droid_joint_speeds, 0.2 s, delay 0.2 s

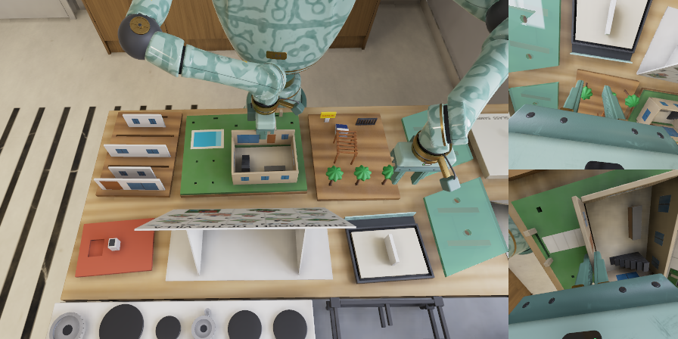R joints 81 12 -109 103 -134 89 -29, 350 -15 86, 1 -4 -100, 99 16 0, 5. L joints 84 54 -92 88 -124 96 12, 500 338 172, 0 0 -100, 11 -99 0, 36. Torso joints 408. Base. Camera 915 48 878, -49 -8 -87, -13 99 -2

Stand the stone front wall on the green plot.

[-0.03, -0.03, -0.01, -0.05, -0.01, -0.02, 0.00, 1.00, 0.00, 0.00, 0.00, 0.00, 0.00, 0.00, 0.00, 0.67, 0.000, 0.000, 0.000, 0.00]
